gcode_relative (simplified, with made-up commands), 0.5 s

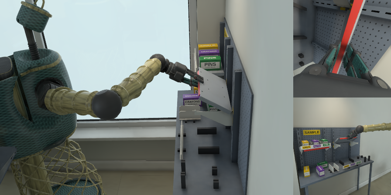R 758 -480 1142, 75 -43 -50, 43 -25 87, 19. Base. Camera -29 -1779 1898, 32 82 -48, 91 -40 -9

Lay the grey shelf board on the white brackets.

G91 G1 X-13.6 Y7.9 Z-50.9 A-9.3 B-15.6 C1.4 S0.0
